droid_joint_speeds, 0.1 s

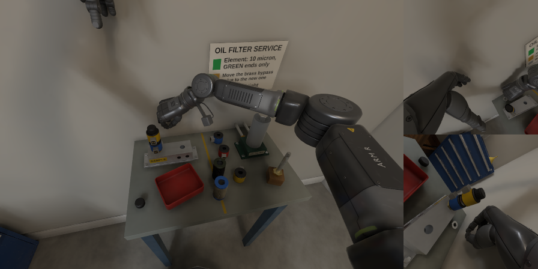R joints 95 26 -90 75 112 -46 -63, 608 -6 898, 36 13 -92, -11 99 10, 0, tips 14 40 123, 17 51 125, 6 44 69, -10 41 61, -21 40 55. L joints 119 13 -54 67 62 -113 44, 552 81 1248, 0 0 -100, -100 0 0, 96, tips 15 12 123, 21 -106 124, 4 -106 125, -13 -107 122, -28 -104 102. Torso joints 219. Base. Head -12 38. Camera 135 -19 1308, 69 -17 -70, -21 -98 2

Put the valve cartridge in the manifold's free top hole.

[-0.28, -0.18, 0.17, -0.27, 0.10, 0.00, -0.39, 1.00, 0.000, 0.000, 0.000, 0.000, 0.000, 0.000, 0.000, 0.000, 0.000, 0.000, 0.000, 0.000, 0.000, 0.000, 0.000, 0.00, 0.00, 0.00, 0.00, 0.00, 0.00, 0.00, 0.00, 0.000, 0.000, 0.000, 0.000, 0.000, 0.000, 0.000, 0.000, 0.000, 0.000, 0.000, 0.000, 0.000, 0.000, 0.000, 0.000, 0.000, 0.000, 0.00, 0.00, 0.00]
